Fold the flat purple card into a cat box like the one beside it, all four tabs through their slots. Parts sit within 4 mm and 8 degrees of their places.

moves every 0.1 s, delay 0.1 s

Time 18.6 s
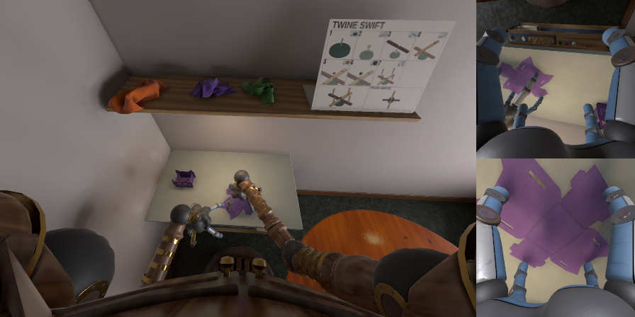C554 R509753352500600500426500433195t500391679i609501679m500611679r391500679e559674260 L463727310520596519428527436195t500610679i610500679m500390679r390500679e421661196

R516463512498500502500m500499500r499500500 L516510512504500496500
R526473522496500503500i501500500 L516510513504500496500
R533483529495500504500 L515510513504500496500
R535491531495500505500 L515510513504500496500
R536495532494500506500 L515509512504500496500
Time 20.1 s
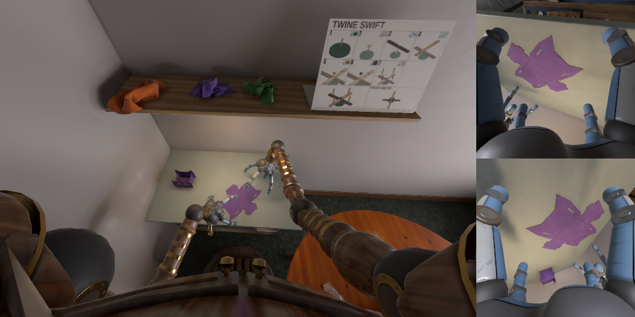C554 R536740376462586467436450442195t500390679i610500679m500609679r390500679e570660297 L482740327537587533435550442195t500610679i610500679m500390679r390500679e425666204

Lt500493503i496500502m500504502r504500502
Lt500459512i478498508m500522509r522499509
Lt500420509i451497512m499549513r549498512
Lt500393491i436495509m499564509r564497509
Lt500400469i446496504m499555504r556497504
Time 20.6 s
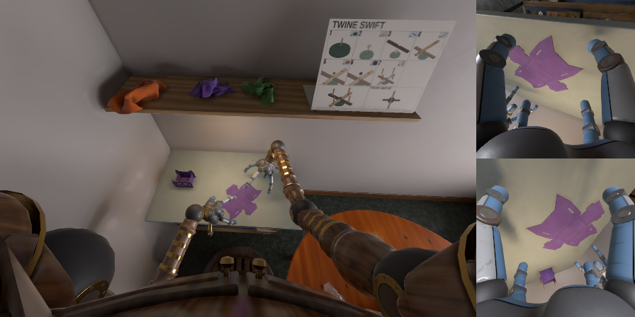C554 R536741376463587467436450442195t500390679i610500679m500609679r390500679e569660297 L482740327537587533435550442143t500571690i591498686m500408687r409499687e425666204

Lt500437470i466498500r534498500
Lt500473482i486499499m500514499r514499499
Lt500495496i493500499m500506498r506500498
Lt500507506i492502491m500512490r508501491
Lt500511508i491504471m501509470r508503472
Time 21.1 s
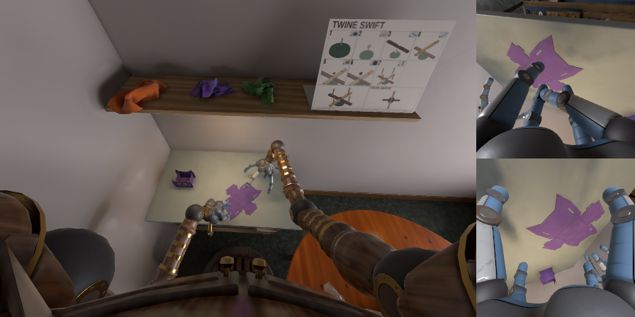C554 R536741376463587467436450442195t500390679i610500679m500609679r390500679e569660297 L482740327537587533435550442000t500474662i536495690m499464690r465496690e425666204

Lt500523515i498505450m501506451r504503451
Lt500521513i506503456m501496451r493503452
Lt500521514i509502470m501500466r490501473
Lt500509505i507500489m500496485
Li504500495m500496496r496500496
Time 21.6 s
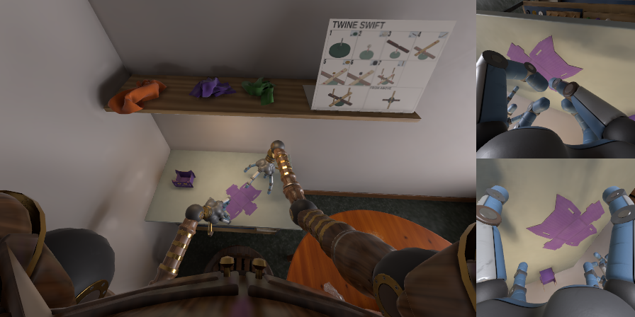C554 R536741376463587467436450442195t500390679i610500679m500609679r390500679e569660297 L482740327537587533435550442009t500497677i531500635m500468636r468500636e425666204

Li502500498m500498496
Rt500508503i496500501m500496502r504500502
Rt500540511i480501508m500478508r521501508
Rt500579509i454503512m500449512r546502512
Rt500606491i440504510m499436509r561503510
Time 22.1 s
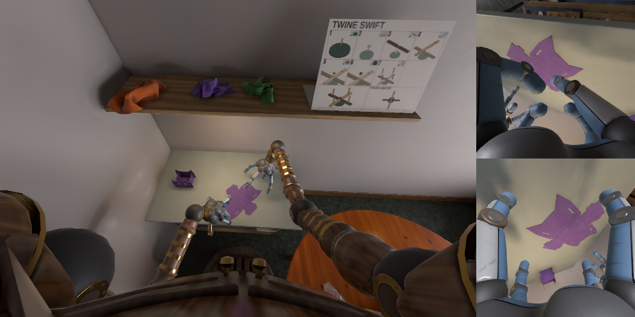C554 R536741376463587467436450442143t500428690i593501686m500590686r407501686e569660297 L482740327537587533435550442014t500500679i534500632m500466632r466500632e425666204

Rt500599471i444504504m499443503r556503504
Ri465502500m499469500r535502500
Rt500527483m500487499
Rt500506496i493500499m500495499r507500499
Rt500494505i484499489m501485489r517499488
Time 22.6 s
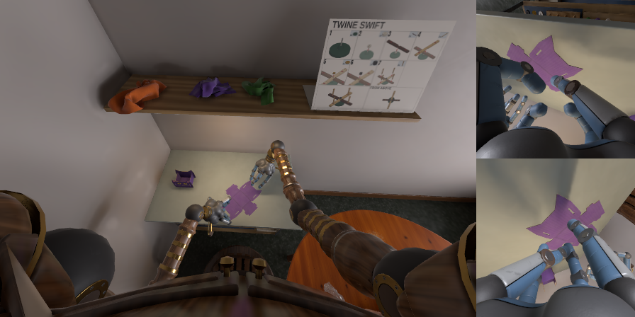C554 R536741376463587467436450442000t500525663i538505691m499537690r462504691e569660297 L482740327537587533435550442014t500500679i534500632m500466632r466500632e425666204

Rt500484511i490497470m501491470r510497470
Rt500479514i499496450m501496451r501497450
Ri509496455m501505451r490497457
Rt500484510i511498471m501500466
Rt500495502i506499492m500507490
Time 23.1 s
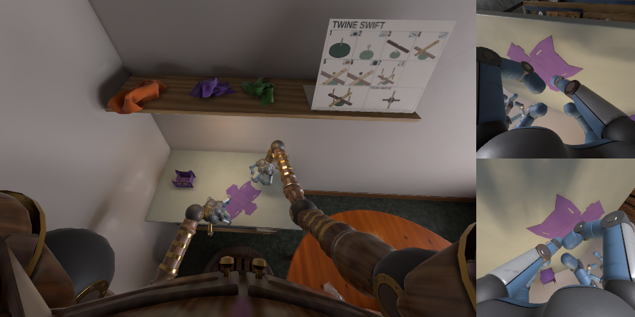C554 R536741376463587467436450442006t500505677i531500636m500530636r469500638e569660297 L482740327537587533435550442014t500500679i534500632m500466632r466500632e425666204

Rt500495502i504500496m500504496r496500496
Rr498500496
R500503500 L508502506
R500509501500499500500r499500498 L522505518501499500500
R500515501 L531509527
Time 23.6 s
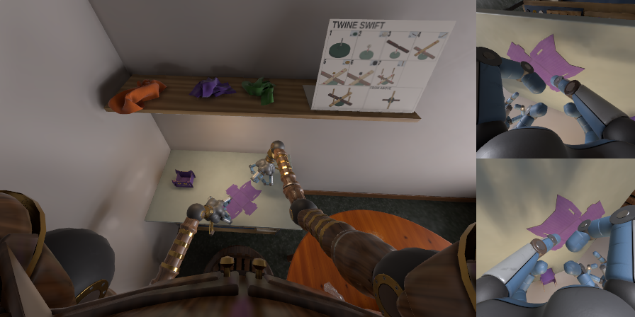C554 R536743376463587466436450442015t500500679i534500632m500534632r466500633e570659298 L486741331537586534436550442014t500500679i534500632m500466632r466500632e427668209

R500517500 L534513530
R500517499 L533518529
R500515499 L530523527
R500513498 L523524520
R499510498 L514521511
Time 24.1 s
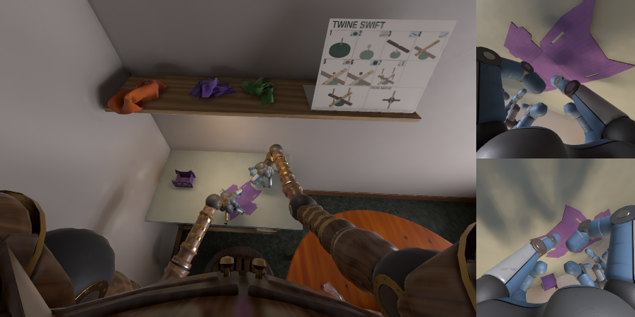C554 R536751376463586466436450442015t500500679i534500632m500534632r466500632e569658300 L502751345537587534436550442015t500500679i534500632m500466632r466500632e434673224

R499506498 L506517504
R499502499 L501513501
R500500498 L499508499
L499504499
Lt500504502
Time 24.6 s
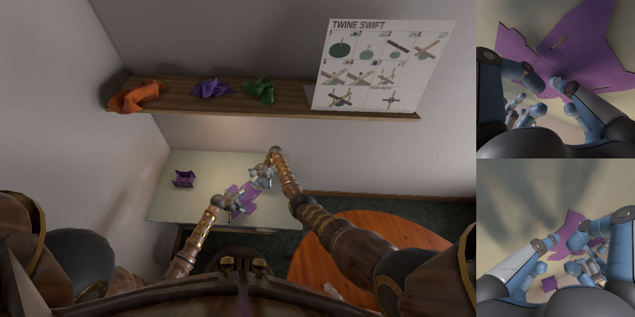C554 R536754376463587466436450442015t500500679i534500632m500534632r465500632e569657302 L504758347537586534436550442011t500496676i534500632m500466632r466500632e437674230

Lt500506503
Lt500506504
hold
R500500499 Lt500508505
R500504499 Lt500506503
R499507499 Lt500512506
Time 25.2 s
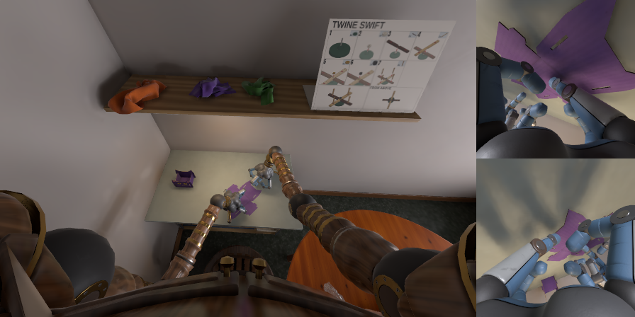C554 R536754376463587466436450442015t500500679i534500632m500534632r465500632e568657302 L505758347537586534436551442010t500496677i534500632m500466632r466500632e437674230

R499507499 Lt500513506
R500506499 Lt500508504
R500504499 Lt500508504
R499502499 Lt500510505
R497501497 Lt500511505
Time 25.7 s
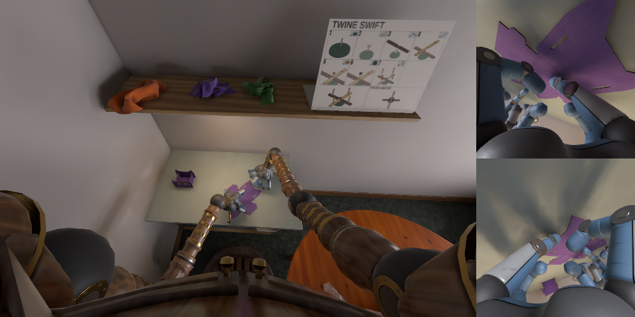C554 R536758376463586466436450442014t500501678i534500632m500534632r465500632e568656304 L505758347537586534436551442011t500497677i534500632m500466632r466500632e437674230

R495500495 Lt500512506
R494500494 Lt500512506
R495500494 Lt500512506
R496499495t500498501 Lt500513506
R497498496
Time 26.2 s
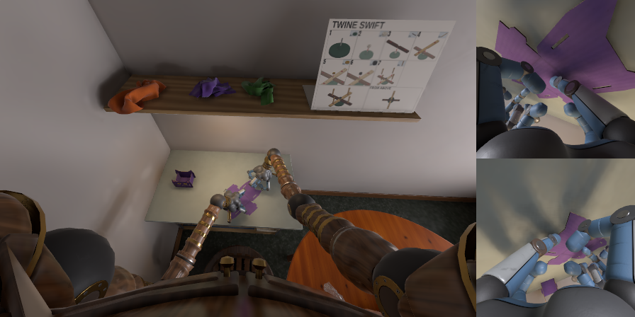C554 R534757374463587467436450441016t500499679i534500632m500534632r465500632e567657301 L505758348537586535436551442013t500498677i534500632m500466632r466500632e437674230

R497495496 Lt500512506
R497490495 Lt500510505
R496484495500500500500t500503499
R494482493t500505498
R492481491t500507497 Lt500511506
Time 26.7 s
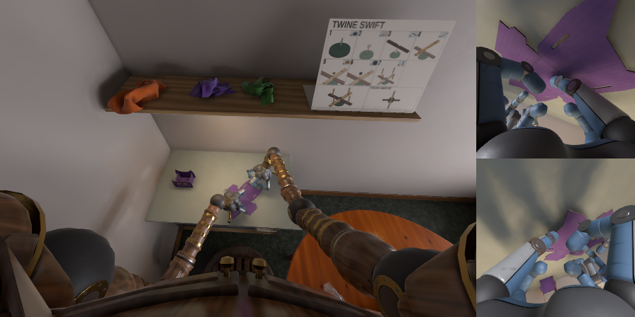C554 R532751373463587468436451441021t500494682i534500632m500534632r465500632e567660296 L504758347537586534436551442013t500499677i534500632m500466632r466500632e436674230

R490480489t500506497
R489481489t500504497
R489482489498500501500t500500499 Lt500511506
R489488489494500506500t500499500 Lt500510506
R489494489489500511500
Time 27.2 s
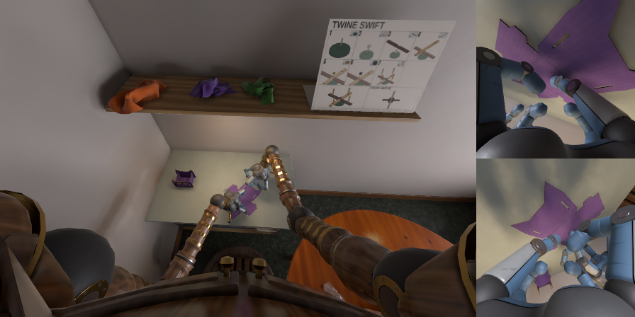C554 R527742368460585464437447443014t500501678i534500632m500534632r465500632e567663291 L505758348537586535436551442013t500499678i534500632m500466632r466500632e437674231

R489497489488500513500 Lt500513507
R489497490489500513500
R491499490491500510500
R494499493493500507500 Lt500517507
R496499496496500504500 Lt500514507
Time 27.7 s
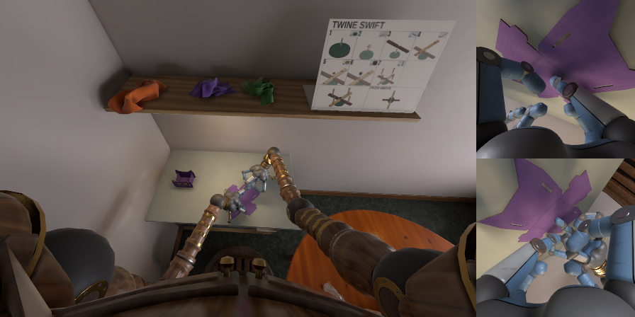C554 R521741362446568451449427454015t500500679i534500632m500534632r465500632e566660298 L505758348537586535436551442013t500498678i534500632m500466632r466500632e437674230

Lt500515507
hold
Lt500516507
R502498500501500499500 Lt500517507
R508490506506500495500 Lt500515507
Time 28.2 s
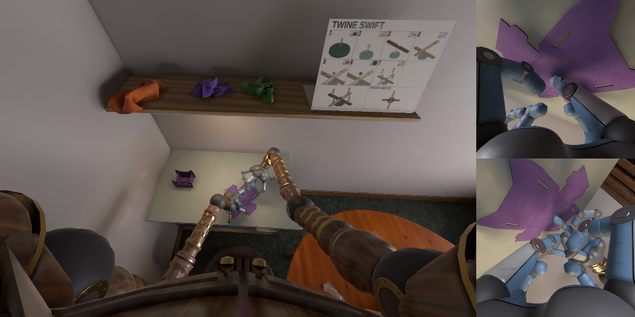C554 R521741362445566450451425455015t500500679i534500632m500534632r465500632e566658300 L505757348537586535436551442013t500499678i534500632m500466632r466500632e437674230

R514483513510500490500 Lt500516507
R519487517511499487500 Lt500515507
R522499519511499488500 Lt500515507
R524517522509500490500
R524530522507500493500 Lt500516507
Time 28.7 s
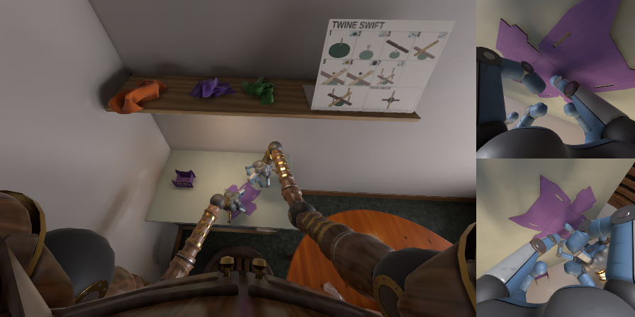C554 R530738371459583463439444444015t500500679i535500632m500534632r465500632e568661295 L505757348537586535436551442014t500499678i534500632m500466632r466500632e437674231

R515536514504500496500 Lt500517507
R504535503
R499522498
R499507498 Lt500515507
Lt500514507
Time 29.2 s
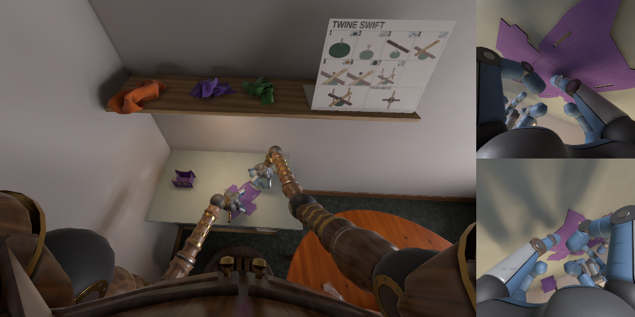C554 R536754376463587466436450441015t500500679i535500632m500534632r465500632e569657302 L505757348537586535436551442015t500500678i534500632m500466632r466500632e437674230

hold
R500500499
R499504499 Lt500515507
R499507499
R499508498 Lt500516507
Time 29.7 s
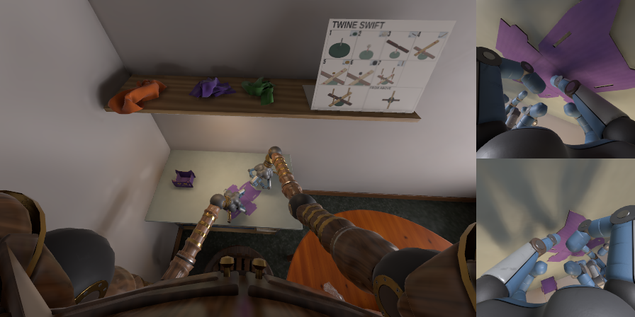C554 R535756376463587466436450441015t500500679i535500632m500534632r465500632e568657302 L505757348537586535436551442014t500500678i534500632m500466632r466500632e437674230

R500506499
R500504499
R499502499 Lt500514507
R497501496 Lt500513507
R495500495
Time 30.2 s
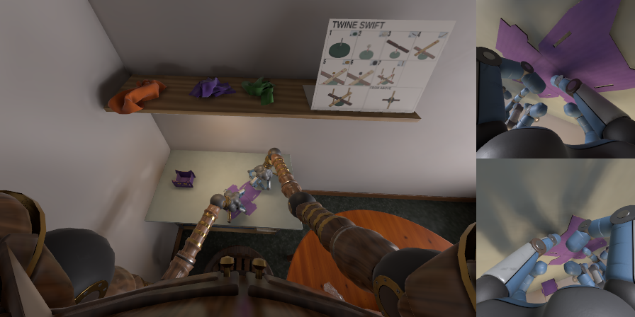C554 R535758375463587466436450441014t500500678i535500632m500534632r465500632e568656303 L505757348537586535436551442015t500500678i534500632m500466632r466500632e437674230

R494500494 Lt500514507
R494500494t500499501 Lt500516507
R496499495
R496499495 Lt500517507
R496495495 Lt500516507
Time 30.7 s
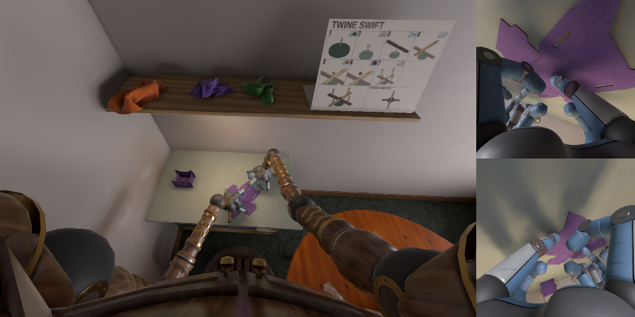C554 R533757374463587467436451441017t500498680i535500632m500534632r465500632e567658300 L504757348537586535436551442014t500500678i534500632m500466632r466500632e436674230

R496491495t500502499 Lt500515507
R495486494t500505498
R494483493t500506497
R492481491t500507497
R490481489t500508496
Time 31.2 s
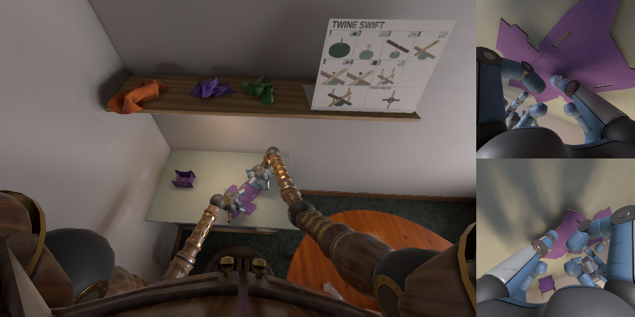C554 R531750372464587468436451441023t500492683i535500632m500534632r465500632e567661295 L504757348537586535436551442014t500500679i534500632m500466632r466500632e436674230

R487482487t500510495
R485485485497500502500t500511494
R484492484493500507500t500510494 Lt500514506
R485499484488500512500t500508495
R487501486487500513500
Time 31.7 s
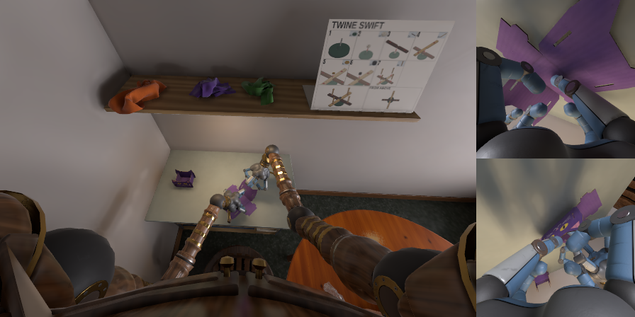C554 R525741367457581461440442445006t500508673i535500632m500534632r465500632e567663293 L504757348537586535436551442015t500500678i534500632m500466632r466500632e437674231

R487501487488500513500t500496503 Lt500512506
R489501489490500511500t500494504
R493499493493500508500t500495503 Lt500511506
R497499496t500495503
R499499498499500501500t500495503 Lt500512506
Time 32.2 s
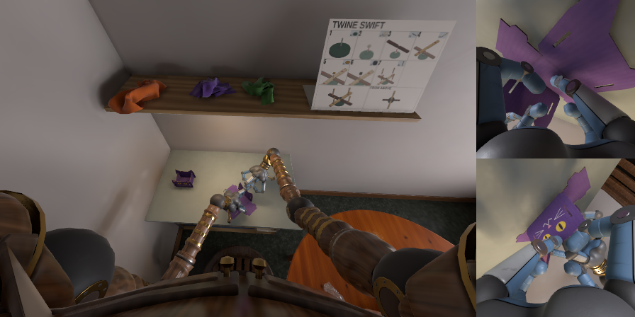C554 R520741362445566450451425455011t500503677i535500632m500534632r465500632e566659299 L504757347537586534436551442014t500499678i534500632m500466632r466500632e437674230

Rt500496502
Rt500497502 Lt500513506
Rt500498501
hold
R500500500
Lt500512506
Rt500501500
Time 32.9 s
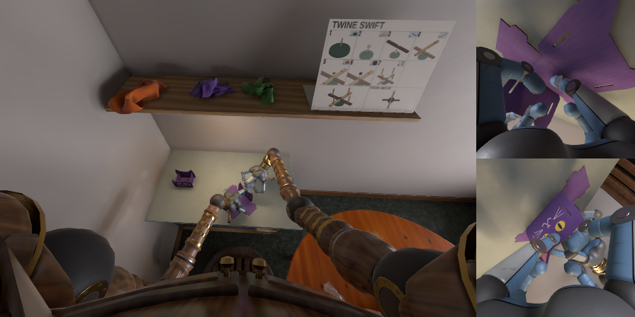C554 R520741362444566449451425456017t500498680i535500632m500534632r465500632e566658300 L504757348537586534436551442014t500500678i534500632m500466632r466500632e437674230

hold
Rt500501499
Rt500499500
R504494503503500497500t500500499
R512484511508499492500t500501499
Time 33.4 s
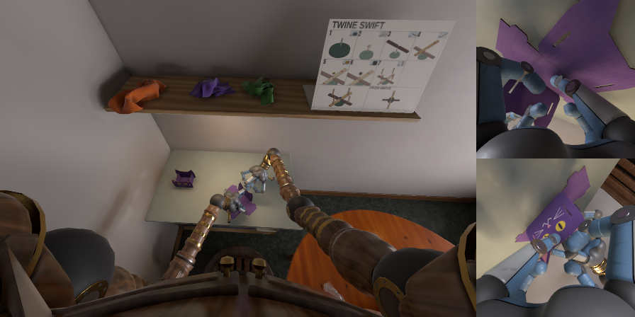C554 R520741362445567450451425455017t500498679i535500632m500534632r465500632e566659299 L504757347537586534436551442014t500500678i534500632m500466632r466500632e437674230

R516481514511499488500 L502501501
R515488513511500488500 L505495503
R510497508510500490500 L504490503t500510505
R505502504508500492500 L500487498
R496507495505500494500 L488486487500499500500t500499500
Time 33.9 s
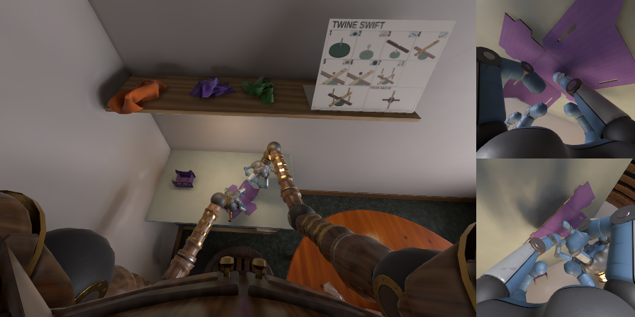C554 R527736368459583463439444444015t500500678i535500632m500534632r465500632e567663292 L506755348537586534436550442023t500509683i534500632m500466632r466500632e437674231

R484512484 L473486473t500492496
R478517478 L467490468t500490495
R480518480 L472496473
R483519484 L477501479
R485519486 L480502480
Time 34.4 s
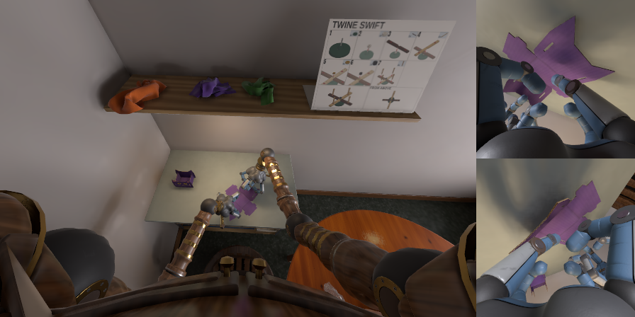C554 R519744361463587466436450441015t500500678i535500632m500534632r465500632e564667284 L493750336537586535437550441016t500501679i534500632m500466632r466500632e430670215

R487521486 L479505479
R489524488501500500500 L476511477
R493523492 L481511481
R497519496 L491506490
R499513498 L498501497
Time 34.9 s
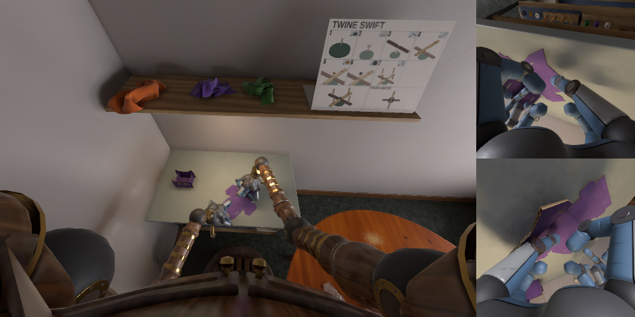C554 R513756356464587466436450441015t500500678i535500632m500534632r465500632e563668282 L482754326537586535437551441015t500501679i534500632m500466632r466500632e426666206

Rt500501500
Rt500499501
Rt500497502
Rt500494504
L501502500
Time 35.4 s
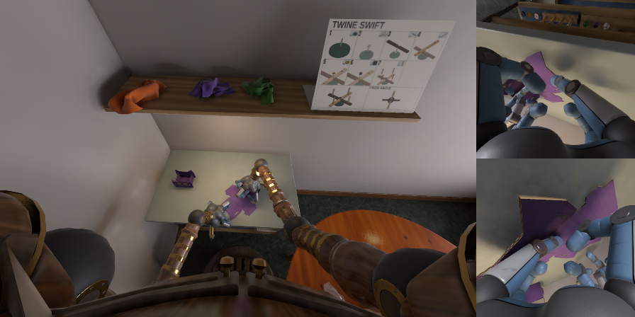C554 R513759355463587466436450441010t500505675i535500632m500534632r465500632e562668282 L481754326537586534436550441015t500501679i534500632m500466632r466500632e426666205

Rt500492505 L502506501
Rt500491505 L502508501
L501507500
R500502499t500490505 L500505499
Rt500489506 L500504499
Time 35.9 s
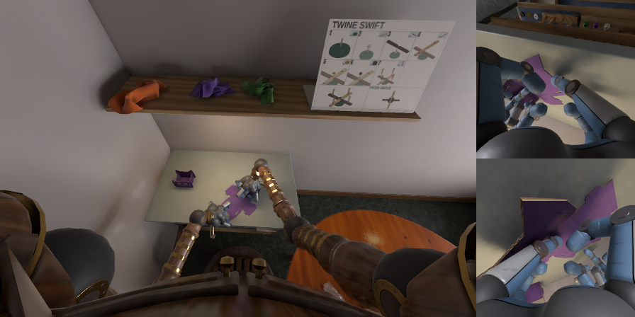C554 R513758356463587466436450441010t500505676i535500632m500534632r465500632e562667282 L482757327537586534437550441015t500501679i534500632m500466632r466500632e426667207

Rt500488507 L502503501
Rt500486507 L504501503
Rt500488506 L505500504
Rt500487506 L506500504
Rt500485508 L505499504
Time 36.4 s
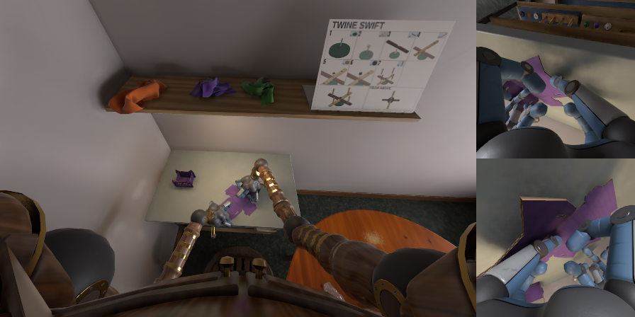C554 R513758356463587466436450441010t500504676i535500632m500534632r465500632e562667283 L483758328537586534437550441014t500499678i534500632m500466632r466500632e427668209

Rt500484508 Lt500502501
Rt500483508 L502496502t500501501
Rt500483508 L502491502
Rt500482509 L503486502
Rt500483509 L504483503
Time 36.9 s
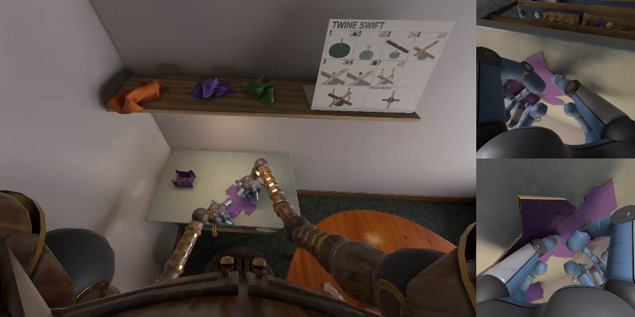C554 R513758356463587466436450441012t500503676i535500632m500534632r465500632e562667283 L485755329537586534436550441018t500504681i534500632m500466632r466500632e427668209

Rt500481509 L506481505
L508480507
Rt500480509 L511479509
L514480512t500493496
Rt500480509 L516485513503501496500t500492496
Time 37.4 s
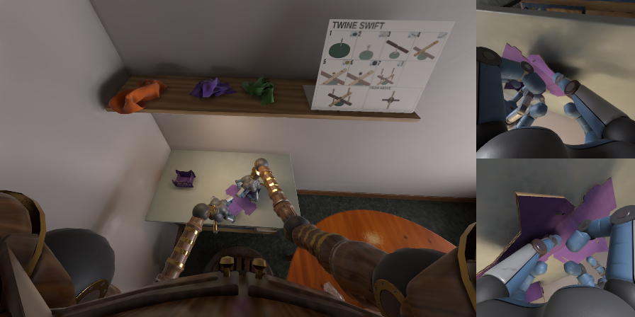C554 R513758356463587466436450441013t500502677i535500632m500534632r465500632e563667283 L487746332536587534436550441020t500505682i534500632m500466632r466500632e428668211

L515492512508501491500
Rt500480509 L513498511512500488500t500496498
L513499511513500487500t500500499
Rt500479509 L512500509511500488500
L509501507508500490500t500504502
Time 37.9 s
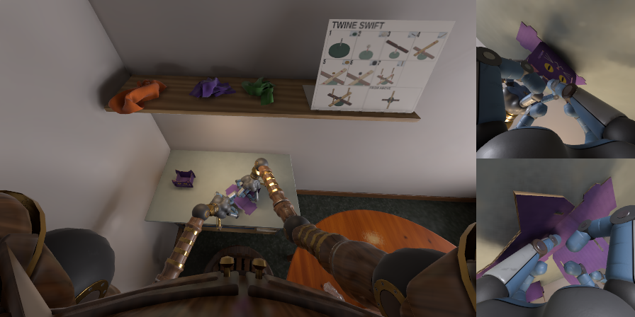C554 R513758357463587466436450441013t500502678i535500632m500534632r465500632e562667283 L495741339549575545445567450006t500491674i534500632m500466632r466500632e427668210

Rt500479509 L505501504506500494500t500506504
Lt500506504
Lt500507504
Rt500480509 Lt500506503
Rt500480509 Lt500505503
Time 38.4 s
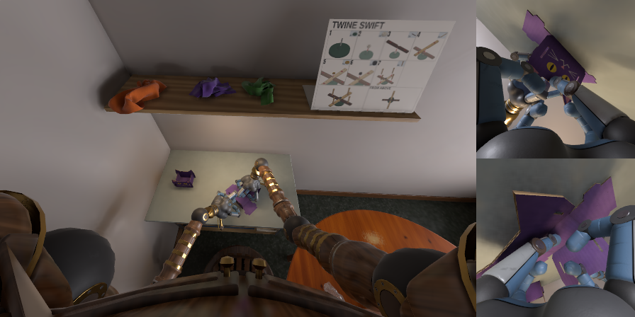C554 R513758356463587466436450441014t500501678i535500632m500534632r465500632e562667283 L497741341555566551451576456013t500499678i534500632m500466632r466500632e425668210

hold
hold
L493502493495500505500
R499504496t500481509 L485505486490500511500
R497498494 L483508483488500513500
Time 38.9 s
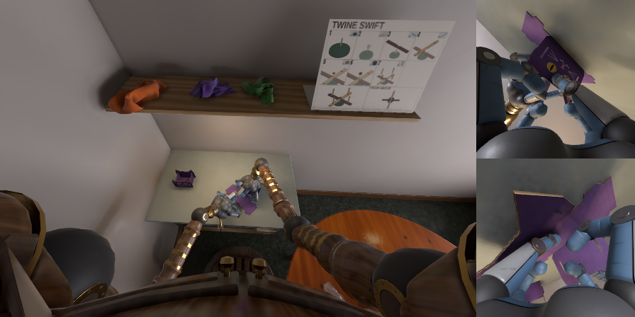C554 R513758356463587466436450441014t500501678i535500632m500534632r465500632e562667283 L496741340554568549449573454018t500504681i534500632m500466632r466500632e425667209

R495492492t500481509 L483510483488500512500
R498486495 L482509483490500510500t500497498
R503480500t500489504 L481506482493500508500
R510471507t500499500 L485503485496500505500t500497498
R516468513t500512495 L490501490
